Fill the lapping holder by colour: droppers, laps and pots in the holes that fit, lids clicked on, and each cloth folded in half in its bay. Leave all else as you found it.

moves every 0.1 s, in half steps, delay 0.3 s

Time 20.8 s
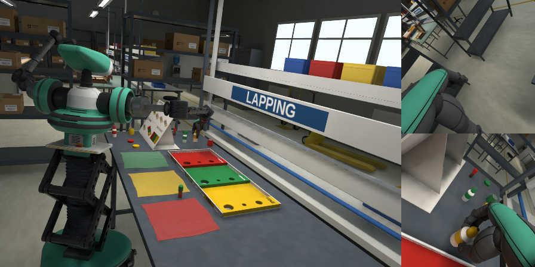C517 R512634688500600500470500595023t515527625i524565626m506563625r490543556l478542551e479572594 L284548728501600500492500400096t515512623i521394624m504394625r487393622l472396602e242567671

R537502427498532499500
R535502426500532500500
R535500426500532500500
R535500426500532500500
R536502424500532500500
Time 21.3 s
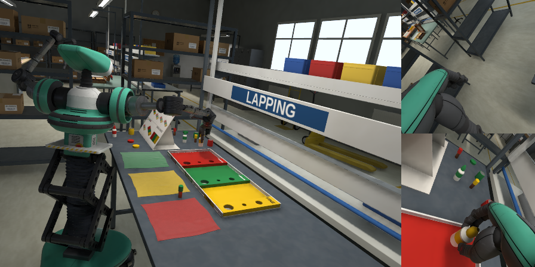C517 R521635669500600500497500600023t515527625i524565626m506563625r490543556l478542551e472566581 L284548728501600500492500400096t515512623i521394624m504394625r487393622l472396602e242567671

R536502424500532500500
R535502426500532500500
R535502426497532501500
R535502426497532501500
R536504424500530500500
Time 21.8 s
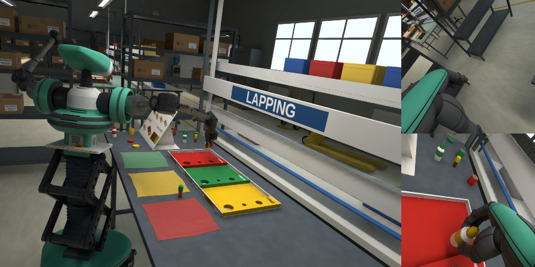C517 R530635650500600501526499597023t515527625i524565626m506563625r490543556l478542551e466563572 L284548728501600500492500400096t515512623i521394624m504394625r487393622l472396602e242567671

R535502426500530500500e481488485
R535502426500532500500e484484488
R535502426498532499500
R535502426500532500500
R535502426500532500500
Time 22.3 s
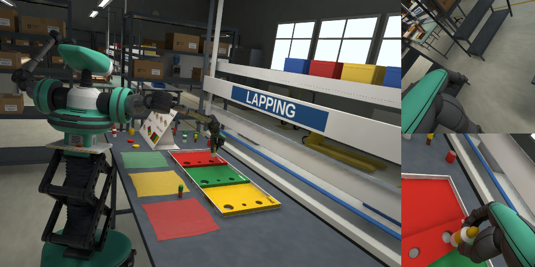C517 R538636631500600500551500586023t515527625i524565626m506563625r490543556l478542551e461560568 L284548728501600500492500400096t515512623i521394624m504394625r487393622l472396602e242567671

R536502424500532500500
R536502424498532499500
R535502426498532499500
R535502426498532499500
R534502428500532500500e505494507
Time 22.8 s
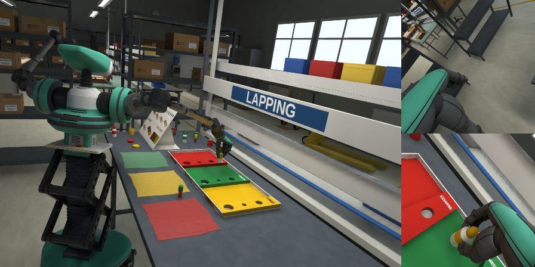C517 R547637611500600501573500568023t515527625i524565626m506563625r490543556l478542551e458559566 L284548728501600500492500400096t515512623i521394624m504394625r487393622l472396602e242567671

R530502434499528502500
R526500446500522500500
R520500461498516499500
R514500471498512499500
R506500485
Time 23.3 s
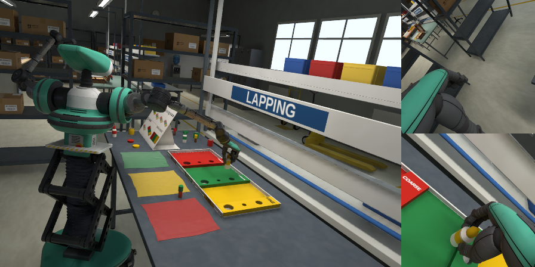C517 R555637595500600500587500549023t515527625i524565626m506563625r490543556l478542551e459558567 L284548728501600500492500400096t515512623i521394624m504394625r487393622l472396602e242567671

R501500494500504500500
hold
hold
hold
B498499500
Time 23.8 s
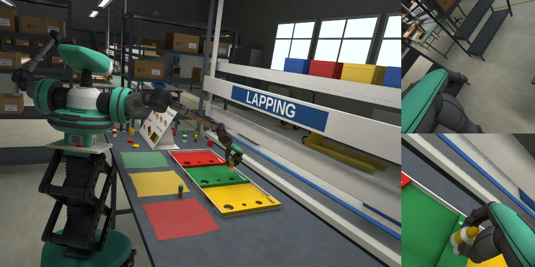C517 R558637588500600500592500540023t515527625i524565626m506563625r490543556l478542551e460559567 L284548728501600500492500400096t515512623i521394624m504394625r487393622l472396602e242567671

B493496500
B485492500
B477487500
B470483500
B464480499
Rt503513497i499492498m499496499 B458477499
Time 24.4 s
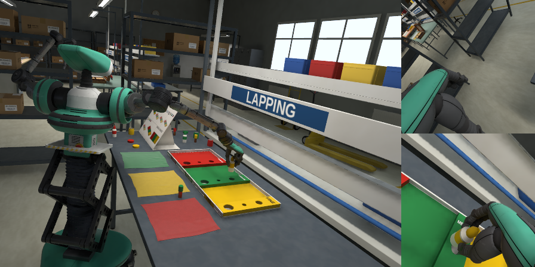C517 R559637585500600499592500540023t515527625i524565626m506563625r490543556l478542551e462559562 L285548726501600500492500400096t515512623i521394624m504394625r487393622l472396602e245567665

B454475499
B452474500
R501500498 B452473500
B452473500
B453474500
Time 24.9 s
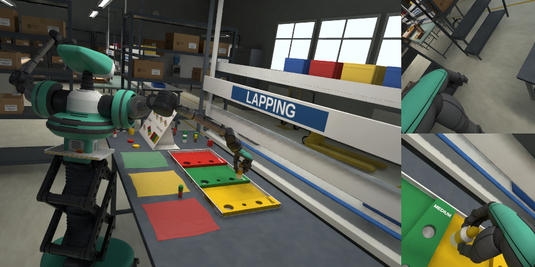C517 R569637563500600500592500540022t516527625i524565626m506563625r490543556l478542551e472559540 L295548704501600500491500400096t515512623i521394624m504394625r487393622l472396602e255567643

B455476499
B460478499
B466481499
B473485500
Rt501512497i499491497 B480489500
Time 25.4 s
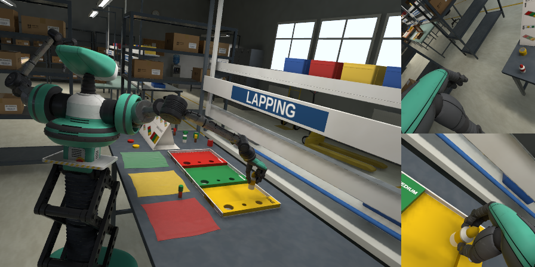C517 R580637538500600500592500540022t516527625i524565626m506563625r490543556l478542551e482559515 L306548678500600500491500400096t515512623i521394624m504394625r487393622l472396602e265567619

B487493500
hold
hold
hold
hold
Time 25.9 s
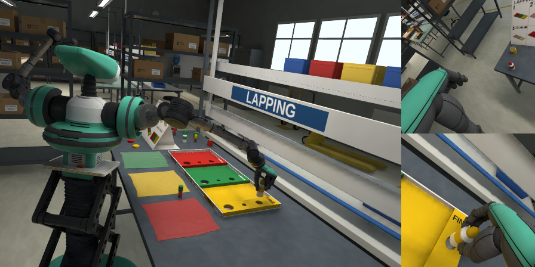C517 R585638526500600500592500539022t515526625i525565625m506563625r490543556l478542551e486559505 L312548666500600501491501400096t515512623i521394624m504394625r487393622l472396602e270567609

hold
hold
R501502498
R500504500
R500508500
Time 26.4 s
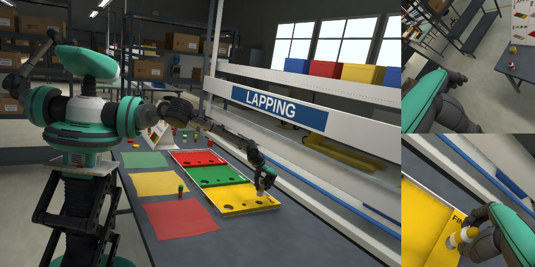C517 R585637526500600500592500539022t515526625i525565625m506563625r490543556l478542551e486559506 L311548667501600500491500400096t515512623i521394624m504394625r487393622l472396602e269567610

R501510498
R502512497
R504512498
R503510499
R501510498
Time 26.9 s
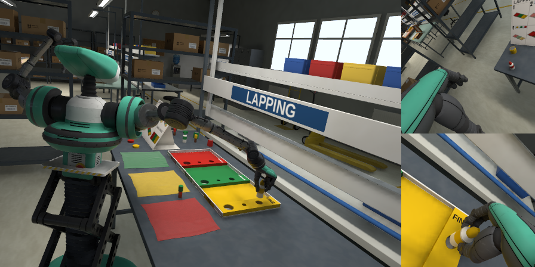C517 R585639526500600500592500539022t515526625i525565625m506563625r490543556l478542551e487560505 L311548667501600500491500400096t515512623i521394624m504394625r487393622l472396602e269567610

R501510498
R501512498
R500512500
R501512498
R501510498
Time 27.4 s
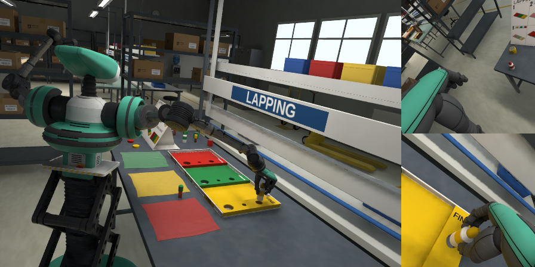C517 R585642525500600500592500539022t515526625i525565625m506563625r490543556l478542551e488563506 L311548667501600500491500400096t515512623i521394624m504394625r487393622l472396602e269567610

R501510498
R500508500
R499506502
R499504502
R500506500
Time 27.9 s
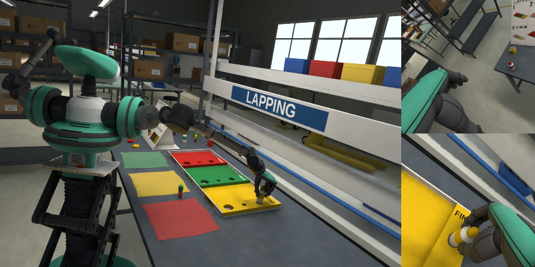C517 R586645525500600500592500539022t515526625i525565625m506563625r490543556l478542551e488564505 L311548667501600500491500400096t515512623i521394624m504394625r487393622l472396602e269567610

R500506500
R500506500
R500506500
R500506500
R500508500
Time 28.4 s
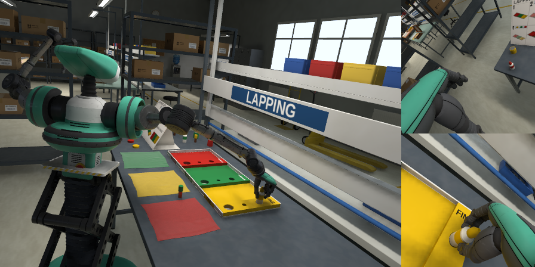C517 R586647525500600500592500539022t515526625i525565625m506562625r490543556l478542551e488565505 L311548667501600500491500400096t515512623i521394624m504394625r487393622l472396602e269567610

R500508500t501513497i498491498m501498499
R500510500
R500510500
R500508500
R500504500
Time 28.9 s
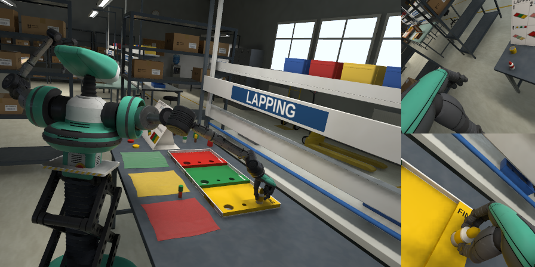C517 R585649525500600500592500539022t515526625i525565625m506563625r490543556l478542551e489566506 L311548667501600500491500400096t515512623i521394624m504394625r487393622l472396602e269567610

R500500500
hold
hold
hold
hold
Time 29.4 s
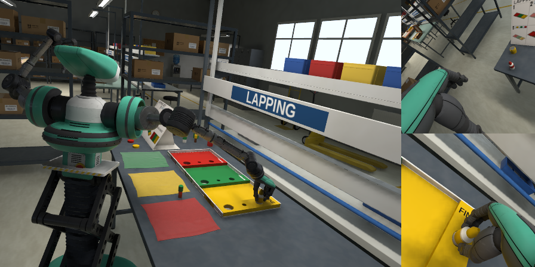C517 R585650525500600500592500539022t515526625i524565626m507563625r490543556l478542551e489567506 L311548667501600500491500400096t515512623i521394624m504394625r487393622l472396602e269567610

hold
Rt501508498i499494498
Rt500502500i500499500m500499500
Rt500499500i500501500m500501500
Rt500499500i500502500m500502500
Rt500499500i500502500m500503500
Rt500498500i500503500m500503500
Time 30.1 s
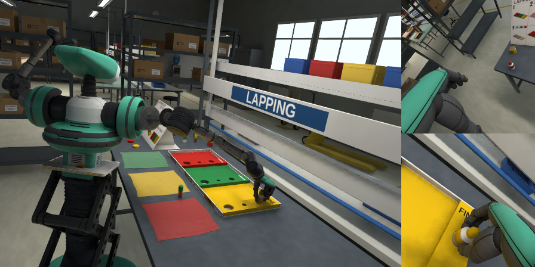C517 R585650525500600500592500539025t514525625i525566626m507564625r490543556l478542551e489567505 L311548667501600500491500400096t515512623i521394624m504394625r487393622l472396602e269567610

Rt500494500i500507500m500508500r500499502l500499501
Rt501489500i499511500m500512500r500497503l500499503
Ri499511500m500513500r500498506l500499503
Rr500499504l501498506
Rr500500503l500500503
Rr500500502l500500503
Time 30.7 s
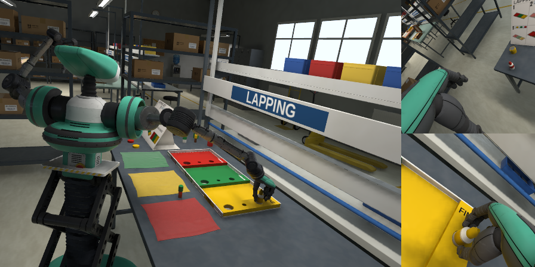C517 R585650525500600500592500539043t515517625i524575626m507575625r490540558l478541553e489567506 L311548667501600500491500400096t515512623i521394624m504394625r487393622l472396602e269567610

Rr500500502l500500502
Rr500500502l501499503
R500496500r500500502
R500490500r500500502
R500480500r500500502
R500470500
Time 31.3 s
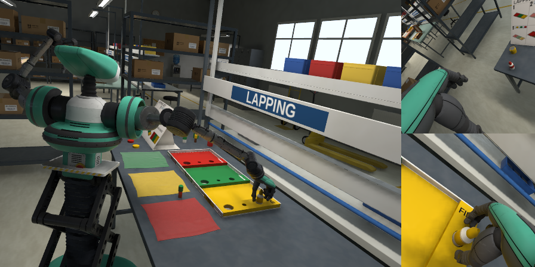C517 R585650525500600500592500539053t515513625i524580626m507581625r490540564l479539559e489567506 L311548667501600500491500400096t515512623i521394624m504394625r487393622l472396602e269567610

R500460500
R498450499
R500444500
R500446500
R500456500
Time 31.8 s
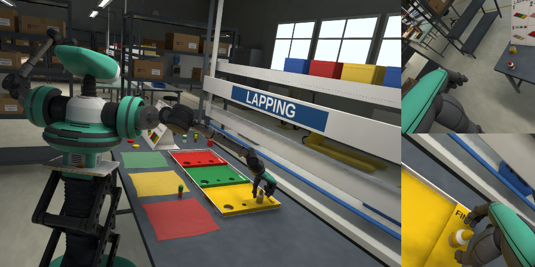C517 R586643525500600500592500539053t515513625i524580626m507581625r490540566l479539560e487562505 L311548667500600500491500400096t515512623i521394624m504394625r487393622l472396602e269567610

R499468497
R500480500
R500490500
hold
hold
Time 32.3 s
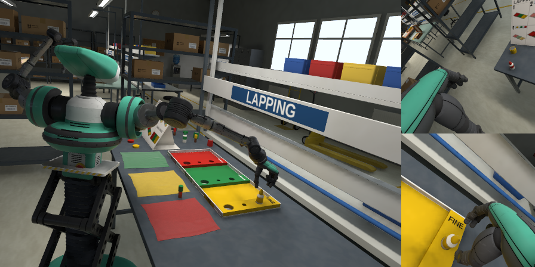C517 R585632525500600500592500539053t515513625i524580626m507581625r490540566l479539560e485558505 L311548667500600500491500400096t515512623i521394624m504394625r487393622l472396602e269567610

hold
B501500500
B505503500
B511506500
B519511500
B527515500
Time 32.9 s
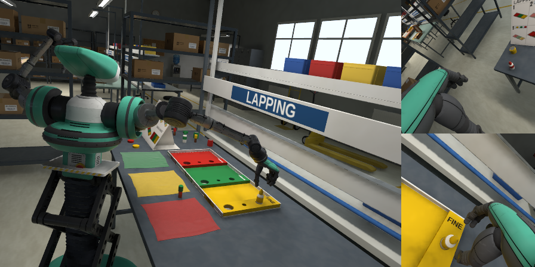C517 R585631525500600500592500539053t515513625i524580626m507581625r490540566l479539560e485558505 L311548667500600501491501400096t515512623i521394624m504394625r487393622l472396602e269567610

R498496508 B534519500
B539521500
B543523500
B546525500
B548527500
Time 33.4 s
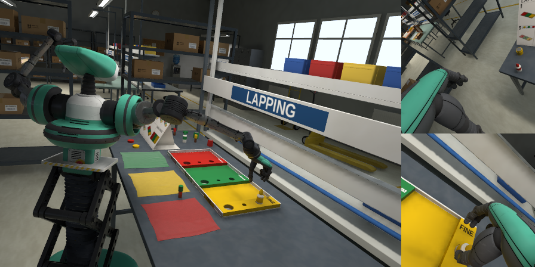C517 R579631541500600500592500539053t515513625i524580626m507581625r490540566l479539560e479558520 L305548682500600500491501400096t515512623i521394624m504394625r487393622l472396602e263567625

B549527500
B548527500
B547526501
B544525501
B540522500
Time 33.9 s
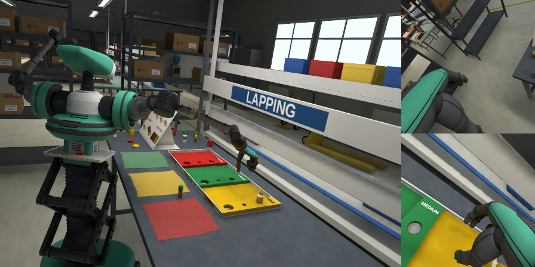C517 R568631566500600500592500539053t515513625i524580626m507581625r490540566l479539560e468558545 L294548708501600500491500400096t515512623i521394624m504394625r487393622l472396602e252567650

B534519500
B528515500
B521512500
B514508500
hold
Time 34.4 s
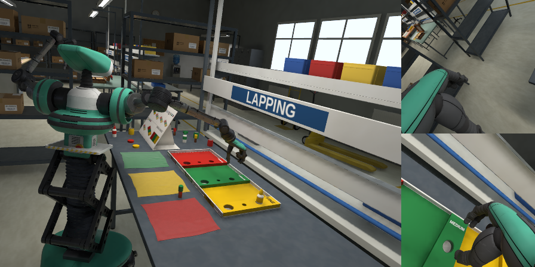C517 R560631586500600500592500540053t515513625i524580626m507581625r490540566l479539560e460558563 L285548727501600500491500400096t515512623i521394624m504394625r487393622l472396602e244567667

hold
hold
hold
hold
hold
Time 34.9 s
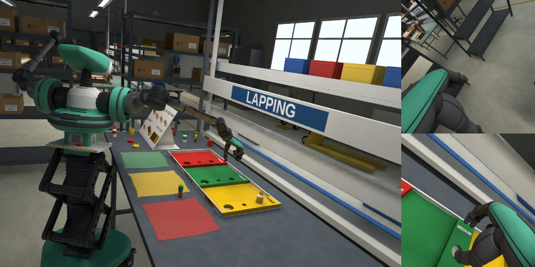C517 R558631590500600500592500540053t515513625i524580626m507581625r490540566l479539560e457558569 L283548731501600500491500400096t515512623i521394624m504394625r487393622l472396602e241567674

hold
hold
hold
hold
hold
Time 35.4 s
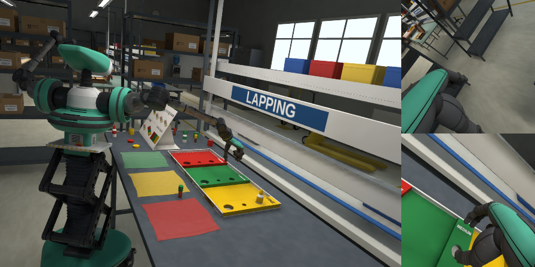C517 R557631590500600500592500540053t515513625i524580626m507581625r490540566l479539560e457558569 L283548731501600500491500400096t515512623i521394624m504394625r487393622l472396602e241567674

R494498510500496500500i500501500m500501500
R491498520500490500500
R486500533500484500500
R480500544500480500500
R473500556500474500500
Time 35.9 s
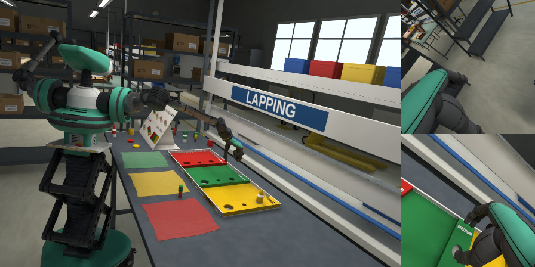C517 R557631592500600500591500542053t515513625i524581626m507581625r490540566l479539560e457558569 L283548731501600500491500400096t515512623i521394624m504394625r487393622l472396602e241567674

R470498566500470500500
R467500571500468500500
R466500572500468500500
R466500572502468501500e503504502
R467500573502468501500
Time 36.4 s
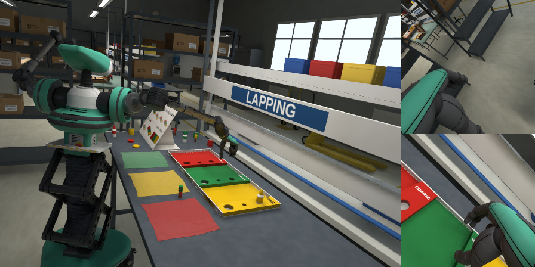C517 R550631606500600499579500562054t515513625i524581626m507581625r490540566l479539560e456559568 L283548731500600500491500400096t515512623i521394624m504394625r487393622l472396602e241567674

R468500572500466500500
R467500571500466500500
R467500571502468501500
R466500572502468501500
R467500571500468500500
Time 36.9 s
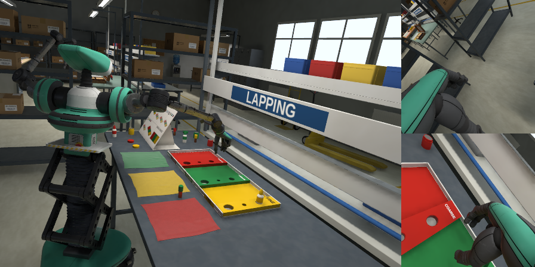C517 R542632625500600499558500582054t515513625i524581626m507581625r490540566l479539560e458561569 L283548731500600500491500400096t515512623i521394624m504394625r487393622l472396602e241567674

R466500572500466500500
R468498572501468498500e522508522
R467500571502468501500e523508525
R467500571502468501500
R467500571500468500500
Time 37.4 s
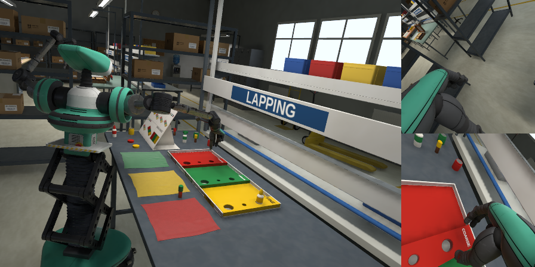C517 R534632641500600499535500594054t515513625i524581626m507581625r490540566l479539560e462564572 L283548731501600500491500400096t515512623i521394624m504394625r487393622l472396602e241567674

R468500572500468500500
R467500571500466500500
R467500571500466500500
R467500571500468500500
R467500571502468501500
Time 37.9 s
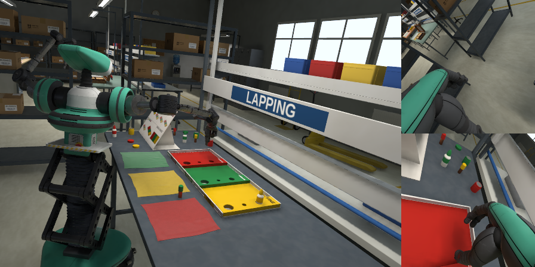C517 R525632661500600500504500600054t515513625i524581626m507581625r490540566l479539560e469567581 L283548731501600500491500400096t515512623i521394624m504394625r487393622l472396602e241567674

R466498572502468501500
R467500571500468500500
R467500571501468498500
R468500572501468498500
R467500573500470500500
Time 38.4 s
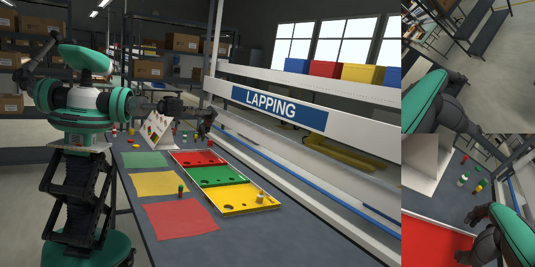C517 R517632680500600500476500597054t515513625i524581626m507581625r490540566l479539560e476572593 L283548731501600500491500400096t515512623i521394624m504394625r487393622l472396602e241567674

R466502572500474500500
R464502572500480500500
R464502572500484500500
R463504573500488500500
R463504573500492500500
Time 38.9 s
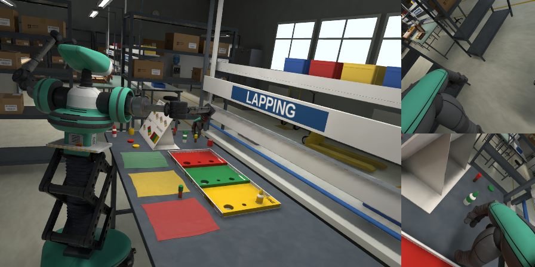C517 R509633698500600500453500588054t515513625i524581626m507581625r490540566l479539560e481577608 L283548731500600500491500400096t515512623i521394624m504394625r487393622l472396602e241567674

R463504573503492499500
R463504573503492499500
R461504572501492498500
R461504572500492500500
R464502572500492500500
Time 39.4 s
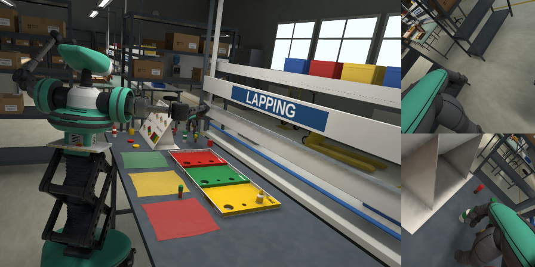C517 R500634717500600500445500584054t515513625i524581626m507581625r490540566l479539560e482582623 L283548731500600500491500400096t515512623i521394624m504394625r487393622l472396602e241567674

R468502565500492500500
R472502553501494498500
R480502539501494498500
R486500529
R492500514
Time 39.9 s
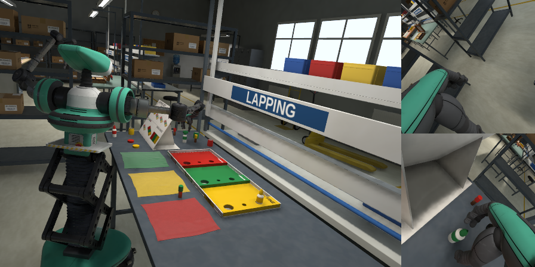C517 R492635732500600499440500580054t515513625i524581626m507582625r490540566l479539560e479586637 L283548731500600500491500400096t515512623i521394624m504394625r487393622l472396602e241567674

hold
hold
R503506502t500502500i500498500m500497500
R508514507502500501500t500504499m500498499
R509524508t500502500m500498500
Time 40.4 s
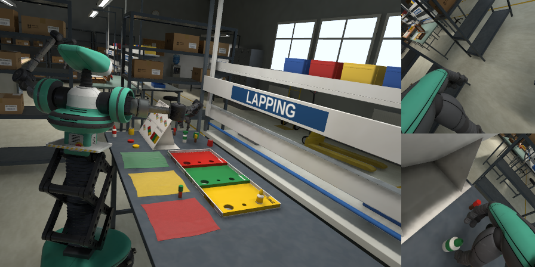C517 R489636737501600500438501579054t515513625i524581626m507582625r490540566l479539560e477587643 L283548731501600500491500400096t515512623i521394624m504394625r487393622l472396602e241567674

R508532507t500503500i500498500m500498500
R505542503t500499500i500499499m500499500
R502550501
R502550501
R500542500499500502500m500501500
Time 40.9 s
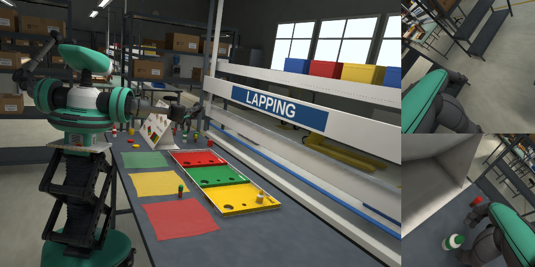C517 R491642739500600500438500579047t516516625i523578626m507578625r490540566l479539560e476589646 L283548731501600500491500400096t515512623i521394624m504394625r487393622l472396602e241567674

R500532500e496504507
R500522500
R500510500
hold
hold
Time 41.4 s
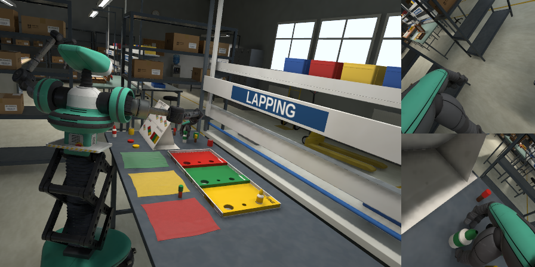C517 R491652739499600500438500579049t515515624i524578625m507579625r490540566l479539560e475592648 L283548731501600500491500400096t515512623i521394624m504394625r487393622l472396602e241567674

hold
Rt500505500i500496500m500496500
hold
Ri500496500m500496500
Rt500504500i500496500m500496500
Rt500504500i500496500m500496500
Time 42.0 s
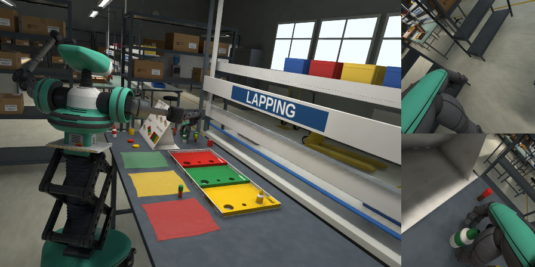C517 R491653739499600500438500579043t515518624i524576625m507576625r490540566l479539560e475592648 L283548731501600500491500400096t515512623i521394624m504394625r487393622l472396602e241567674

Ri500496500m500496500
Rt499504500i500496500m500496500
Rt499504500i500496500m500496500
Rt500504500m500496501
Rt500505500i500497501m500496501
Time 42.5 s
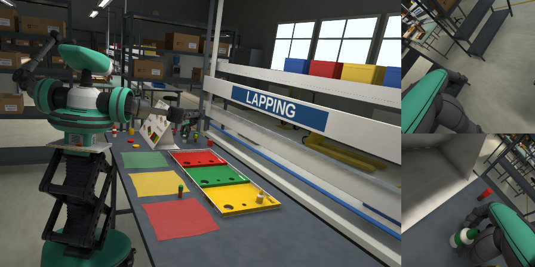C517 R491653739499600500438500579032t515523624i523570625m507570625r490540566l479539560e475592648 L283548731501600500491500400096t515512623i521394624m504394625r487393622l472396602e241567674

Rt500505500i500496500m500495500
Rt500500499i500501500m500494500
Rt500503499i500498499m500498499
Rt501509498i500496499m500497498r500500498l500500498
Rt501513497i499494499m499497498r500500497
